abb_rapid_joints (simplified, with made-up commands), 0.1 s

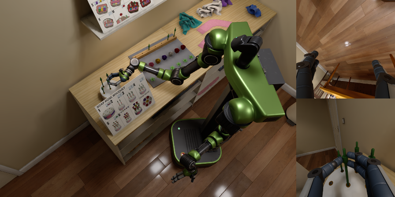R joints 21 21 81 81 -78 18, 755 -279 1009, 96 25 -13, 26 -97 1, 7, tips 0 -14 145, 12 11 146, -12 9 146. L joints 33 -23 126 -28 -108 -34, 282 427 804, 33 34 -88, -94 6 -33, 126, tips 0 75 145, 12 -74 147, -12 -74 147. Torso joints 605. Base. Camera 546 596 2367, -4 -46 -88, -100 8 1
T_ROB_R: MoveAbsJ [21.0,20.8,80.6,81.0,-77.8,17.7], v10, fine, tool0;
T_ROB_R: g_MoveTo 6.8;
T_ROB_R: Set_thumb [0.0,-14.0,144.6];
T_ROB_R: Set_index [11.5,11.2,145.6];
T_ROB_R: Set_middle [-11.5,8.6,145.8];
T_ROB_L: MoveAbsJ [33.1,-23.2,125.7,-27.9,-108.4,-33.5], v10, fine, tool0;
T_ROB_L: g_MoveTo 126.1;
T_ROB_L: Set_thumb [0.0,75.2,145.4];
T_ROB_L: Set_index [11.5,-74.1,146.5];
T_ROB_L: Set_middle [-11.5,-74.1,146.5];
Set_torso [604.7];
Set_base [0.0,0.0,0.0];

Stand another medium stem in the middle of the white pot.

T_ROB_R: MoveAbsJ [21.1,20.6,79.6,81.3,-77.6,16.5], v40, fine, tool0;
T_ROB_R: g_MoveTo 0.0;
T_ROB_R: Set_thumb [0.0,-0.7,139.2];
T_ROB_R: Set_index [11.5,-0.7,140.7];
T_ROB_R: Set_middle [-11.5,-3.8,140.0];
Set_base [-0.1,-0.3,0.0];
